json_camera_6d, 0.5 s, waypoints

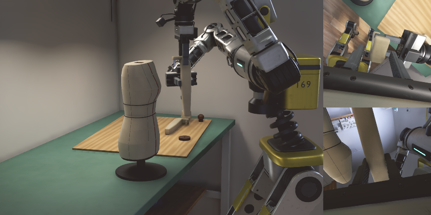R 84 -87 1630, 13 20 -97, 99 -6 12, 33. L 76 -162 1612, 1 98 21, -13 -21 97, 56. Base. Camera 524, 0 -98 -20
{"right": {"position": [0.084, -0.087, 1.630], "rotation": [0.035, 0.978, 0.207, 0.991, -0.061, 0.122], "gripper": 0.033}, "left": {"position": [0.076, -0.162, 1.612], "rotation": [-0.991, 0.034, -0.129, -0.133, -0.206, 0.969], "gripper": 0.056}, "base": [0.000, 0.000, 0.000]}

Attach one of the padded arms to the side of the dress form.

{"right": {"position": [0.084, -0.087, 1.630], "rotation": [0.035, 0.978, 0.207, 0.991, -0.061, 0.122], "gripper": 0.000}, "left": {"position": [0.076, -0.162, 1.612], "rotation": [-0.991, 0.033, -0.128, -0.132, -0.206, 0.970], "gripper": 0.000}, "base": [0.000, 0.000, 0.000]}
